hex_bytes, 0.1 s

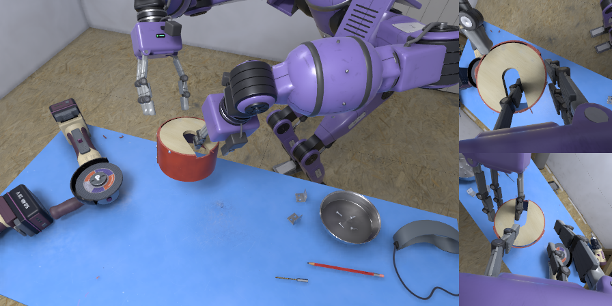R -139 453 523, 12 77 -62, -90 -19 -40, 69. L -43 535 489, -33 88 34, 91 19 38, 50. Camera 740, 0 76 64, 100 0 0

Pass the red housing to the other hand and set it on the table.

80080781D80080080076E7FE8017FF800800800B8F
